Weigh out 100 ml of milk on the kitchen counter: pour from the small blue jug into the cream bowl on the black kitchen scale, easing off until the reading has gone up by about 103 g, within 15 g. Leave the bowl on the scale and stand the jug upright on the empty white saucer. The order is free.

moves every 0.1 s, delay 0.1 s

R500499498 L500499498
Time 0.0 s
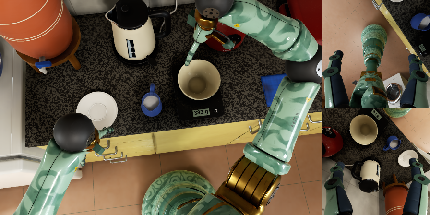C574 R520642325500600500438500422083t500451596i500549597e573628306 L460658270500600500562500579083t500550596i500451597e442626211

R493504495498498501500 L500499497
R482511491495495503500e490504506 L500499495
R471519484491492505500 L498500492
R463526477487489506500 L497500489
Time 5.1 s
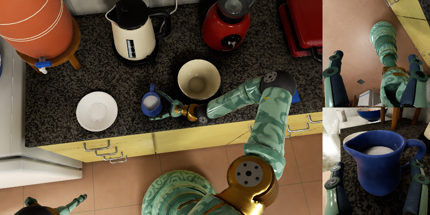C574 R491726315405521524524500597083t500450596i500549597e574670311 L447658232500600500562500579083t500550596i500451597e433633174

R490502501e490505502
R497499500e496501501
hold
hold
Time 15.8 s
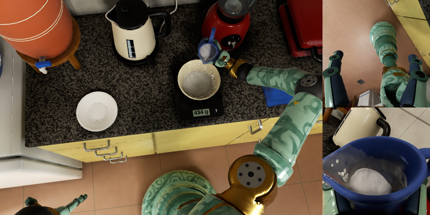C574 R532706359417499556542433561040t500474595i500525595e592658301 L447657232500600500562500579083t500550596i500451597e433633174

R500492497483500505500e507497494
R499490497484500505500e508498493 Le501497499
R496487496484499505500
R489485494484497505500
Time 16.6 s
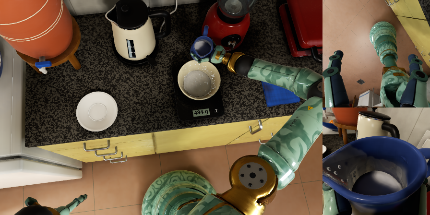C574 R524697355412514546543480588040t500474595i500525595e596654297 L447657232500600500562500579083t500550596i500451597e433632173

R455491478491489501500
R454493477493489501500
R454495476495488501500
R454497476496488500500
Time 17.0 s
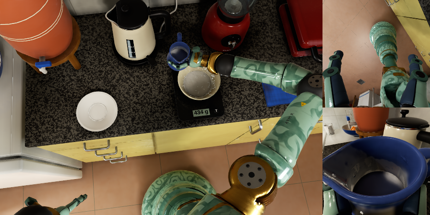C574 R504694346406517528528495596040t500474595i500525595e590656302 L447658233500600500562500579083t500550596i500451597e433632173

R454498476497489500500
R454500475498489500500
R454501475499489499500
R455503476500489499500
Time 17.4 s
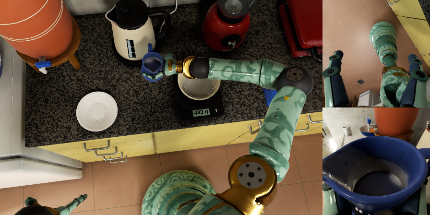C574 R483694336402518511511500599040t500474595i500525595e579662309 L447657233500600500562500579083t500550596i500451597e434632173

R455505476500489500500
R455508476500489500500
R456510476500490500500e454506509
R457513476500490500500
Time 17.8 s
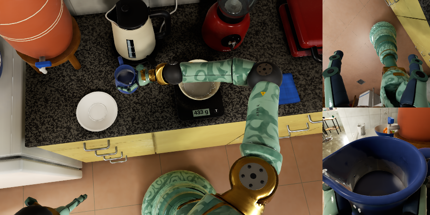C574 R465696327402518496496500600040t500474595i500525595e563666315 L447657232500600500562500579083t500550596i500451597e434632173

R458516477501490500500
R460522479501492500500
R464527481500493500500
R472531485500495500500
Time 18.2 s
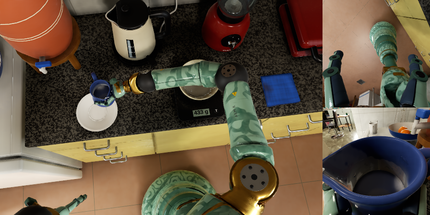C574 R444705316404518480480500598040t500474595i500525595e542671315 L447657232500600500562500579083t500550596i500451597e434632173

R481532489500497500500
R490528493
R497521496
R501510498
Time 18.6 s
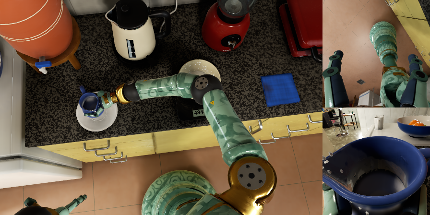C574 R434719311405518475474500597040t500474595i500525595e529679310 L447658232500600500562500579083t500550596i500451597e434632173

R501502500
hold
hold
hold
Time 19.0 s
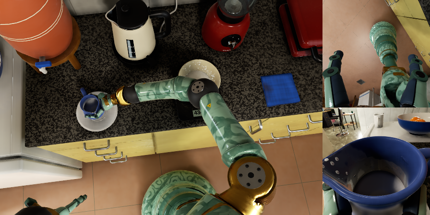C574 R434722311405518475474500597040t500474595i500525595e528681309 L447657232500600500562500579083t500550596i500451597e434632173

hold
R502498499
R503498499
hold
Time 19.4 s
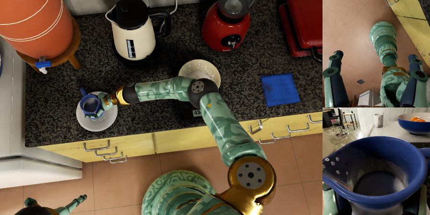C574 R434722311405518475474500597040t500474595i500525595e528681309 L447658232500600500562500579083t500550596i500451597e434632173

hold
hold
hold
hold
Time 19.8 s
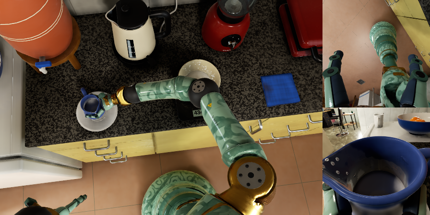C574 R434722311405518475474500597040t500474595i500525595e528681309 L447658232500600500562500579083t500550596i500451597e434632173

hold
hold
R501503499
R501507499
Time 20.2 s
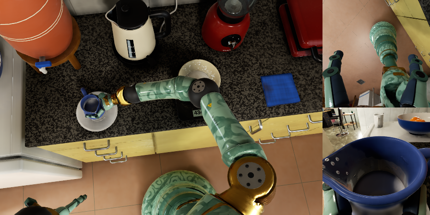C574 R434722311405518475474500597040t500474595i500525595e528681309 L447658232500600500562500579083t500550596i500451597e434632173

R501507499
R501505499
R501502499
hold
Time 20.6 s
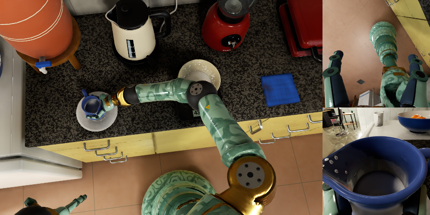C574 R434725311405518475474500597040t500474595i500525595e527683308 L447658232500600500562500579083t500550596i500451597e434632173

hold
R501499499t500521495i500468487
Rt500504500i500493500
Rt500499500i500501500
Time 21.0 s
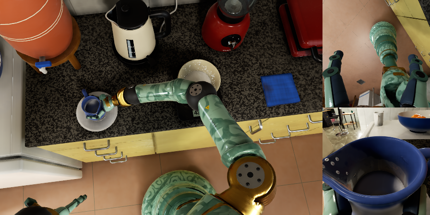C574 R434725311405518475474500597040t500474595i500525595e527683308 L447658232500600500562500579083t500550596i500451597e434632173

Rt500497500i500503500
Rt500494500i500506500
Rt500482500i500520500
Rt500477499i500526499
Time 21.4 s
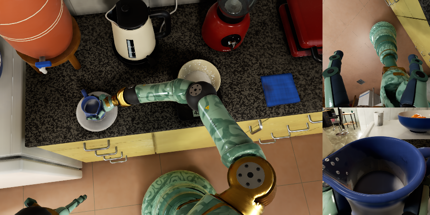C574 R434725311405518475474500597050t500468595i500530596e527683308 L447658232500600500562500579083t500550596i500451597e434632173

Rt500487501i500516500
Ri500504500
Ri500497501
R504499499i500496501
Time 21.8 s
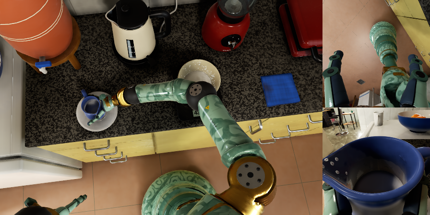C574 R434725311405518475474500597083t500449596i500552596e527683308 L447658232500600500562500579083t500550596i500451597e434632173

R510498501
R518496503
R526493506i500501500
R532490508i500501500
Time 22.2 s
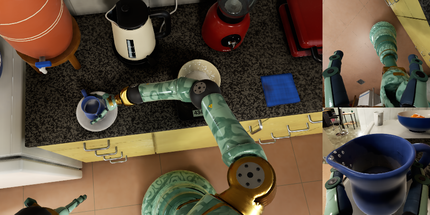C574 R438725312405518475474500597083t500450597i500548597e531682309 L447658232500600500562500579083t500550596i500451597e434632173

R536485508
R535481508
R530476507
R524474505
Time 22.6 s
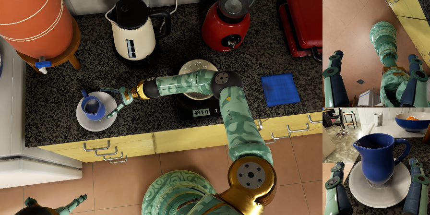C574 R453719316405518475475500597083t500450597i500549597e545677314 L447657232500600500562500579083t500550596i500451597e434632173

R517477503
R511483501
R505491500
hold
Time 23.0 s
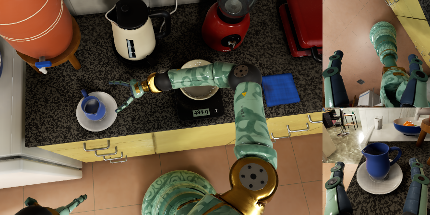C574 R460710318405518475474500597083t500450597i500549597e554670315 L447657232500600500562500579083t500550596i500451597e434632173

hold
hold
hold
hold
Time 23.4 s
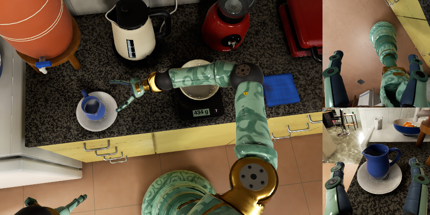C574 R461709318405518475474500597083t500450597i500549597e555669316 L447658232500600500562500579083t500550596i500451597e434632173

hold
hold
hold
hold
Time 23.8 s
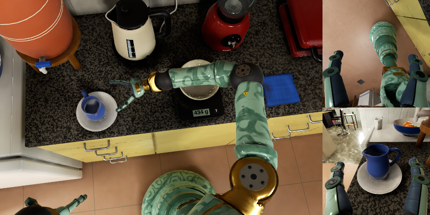C574 R461709318405518475474500597083t500450597i500549597e555669316 L447657232500600500562500579083t500550596i500451597e434632173

hold
hold
hold
hold
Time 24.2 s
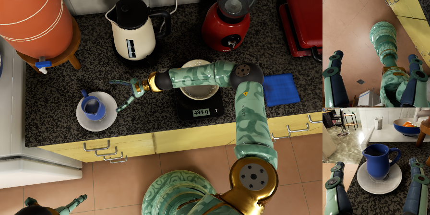C574 R461709318405518475474500597083t500450597i500549597e555669316 L447657232500600500562500579083t500550596i500451597e434632173

hold
hold
hold
hold
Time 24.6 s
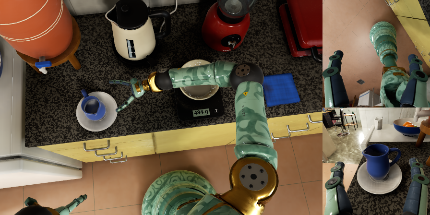C574 R461709318405518475474500597083t500450597i500549597e555669316 L447657232500600500562500579083t500550596i500451597e434632173

hold
hold
hold
hold
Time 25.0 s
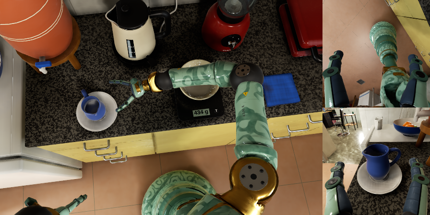C574 R461709318405518475474500597083t500450597i500549597e555669316 L447657232500600500562500579083t500550596i500451597e434632173

hold
hold
hold
hold
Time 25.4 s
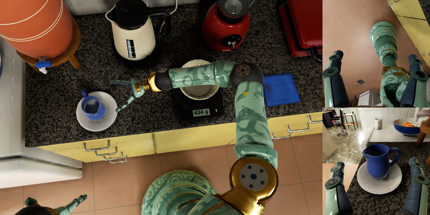C574 R461709318405518475474500597083t500450597i500549597e555669316 L447657232500600500562500579083t500550596i500451597e434632173

done
